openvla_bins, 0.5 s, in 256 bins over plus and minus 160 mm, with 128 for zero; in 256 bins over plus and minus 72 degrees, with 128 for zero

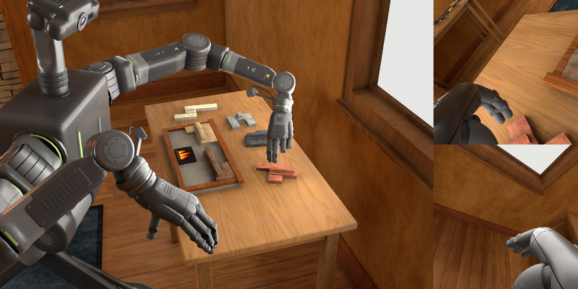R -67 173 875, 4 85 53, 99 5 -16, 96, tips 15 -12 123, 21 106 124, 4 106 125, -13 107 122, -28 104 102. L 182 30 1477, 4 84 54, 21 -53 82, 41, tips 15 -18 125, 23 -75 125, 7 -75 126, -10 -40 66, -21 -39 59. Base. Camera 910, -4 -84 -54

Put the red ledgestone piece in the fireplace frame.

128 128 128 128 128 128 255 128 128 128 128 128 128 128 128 128 128 128 128 128 128 128 137 138 134 128 126 126 110 128 128 128 128 128 128 128 128 128 128 128 128 128 128 128 128 128 128
